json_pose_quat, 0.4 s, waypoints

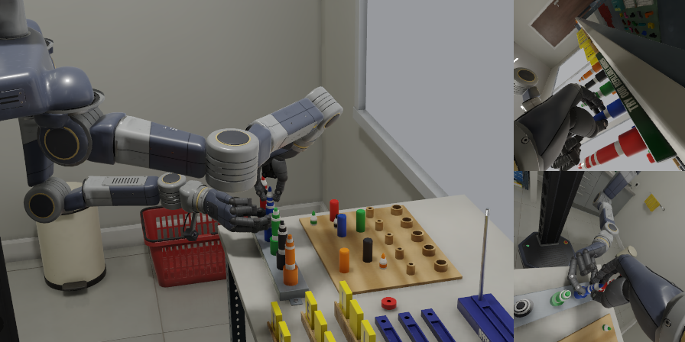R 494 -168 125, -1 0 -100, -60 80 0, 11, tips 15 33 125, 24 59 126, 6 59 125, -10 40 66, -21 39 59. L 487 -166 70, 94 -35 -5, 35 94 0, 12, tips 15 -33 124, 23 -60 125, 6 -61 125, -10 -43 56, -22 -41 51. Base. Camera -191 -1640 905, 37 83 -41, 91 -42 -4
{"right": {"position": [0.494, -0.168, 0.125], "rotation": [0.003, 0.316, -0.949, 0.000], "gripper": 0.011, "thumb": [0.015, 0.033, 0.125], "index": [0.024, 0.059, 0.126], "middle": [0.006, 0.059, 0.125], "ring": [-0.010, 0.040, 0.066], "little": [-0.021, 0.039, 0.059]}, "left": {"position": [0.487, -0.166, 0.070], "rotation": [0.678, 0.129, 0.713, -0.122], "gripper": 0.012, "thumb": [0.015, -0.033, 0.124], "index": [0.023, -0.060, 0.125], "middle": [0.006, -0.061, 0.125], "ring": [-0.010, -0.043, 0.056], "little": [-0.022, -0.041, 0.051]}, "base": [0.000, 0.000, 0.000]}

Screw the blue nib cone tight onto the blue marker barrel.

{"right": {"position": [0.494, -0.170, 0.124], "rotation": [0.002, 0.170, -0.985, 0.002], "gripper": 0.000, "thumb": [0.016, 0.044, 0.121], "index": [0.023, 0.052, 0.124], "middle": [0.005, 0.055, 0.124], "ring": [-0.010, 0.040, 0.063], "little": [-0.021, 0.039, 0.056]}, "left": {"gripper": 0.001, "thumb": [0.017, -0.051, 0.118], "index": [0.023, -0.052, 0.123], "middle": [0.005, -0.052, 0.121], "ring": [-0.010, -0.042, 0.056], "little": [-0.021, -0.041, 0.052]}}
